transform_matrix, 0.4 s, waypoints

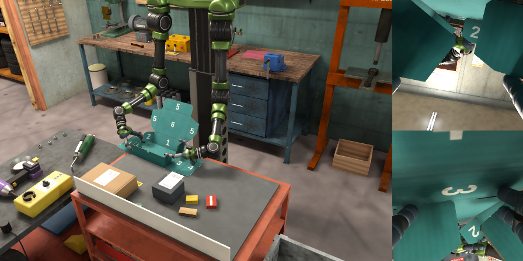R 482 -121 853, -14 75 -65, -99 -12 8, 86, tips 0 -52 146, 12 50 147, -12 51 147. L 472 147 915, -1 -100 -10, 100 0 -7, 120, tips 0 59 148, 12 -85 139, -12 -70 146. Base. Camera 1650 1180 1968, -69 -51 -52, -57 82 -4
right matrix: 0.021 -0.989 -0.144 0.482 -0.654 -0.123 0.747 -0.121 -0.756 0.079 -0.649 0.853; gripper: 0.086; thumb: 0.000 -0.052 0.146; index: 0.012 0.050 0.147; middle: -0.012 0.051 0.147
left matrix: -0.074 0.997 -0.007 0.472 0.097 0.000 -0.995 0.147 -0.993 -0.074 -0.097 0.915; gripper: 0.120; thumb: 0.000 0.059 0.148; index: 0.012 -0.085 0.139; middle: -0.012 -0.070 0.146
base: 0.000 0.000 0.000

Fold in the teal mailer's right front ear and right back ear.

right matrix: 0.010 -0.988 -0.155 0.480 -0.663 -0.123 0.738 -0.121 -0.749 0.095 -0.656 0.845; gripper: 0.091; thumb: 0.000 -0.055 0.146; index: 0.012 0.054 0.147; middle: -0.012 0.052 0.147
left matrix: -0.073 0.997 -0.007 0.474 0.104 0.000 -0.995 0.150 -0.992 -0.073 -0.104 0.910; gripper: 0.126; thumb: 0.000 0.083 0.141; index: 0.012 -0.083 0.141; middle: -0.012 -0.082 0.141
